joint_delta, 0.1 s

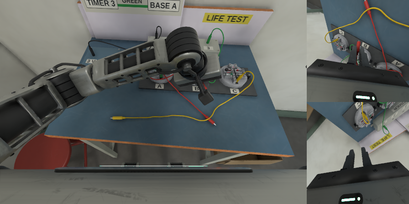R joints 89 121 -93 138 -112 43 -126, 351 -420 198, 75 0 -67, 31 89 35, 22. L joints 55 2 -71 103 -137 80 -95, 373 -161 104, 25 -50 -83, 11 87 -49, 10. Torso joints 395. Base. Head 0 60. Camera 106 0 451, 50 0 -87, 0 -100 0

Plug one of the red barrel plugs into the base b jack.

R500500498500498499501500 L562467425471411524441491 B500500500 E499499
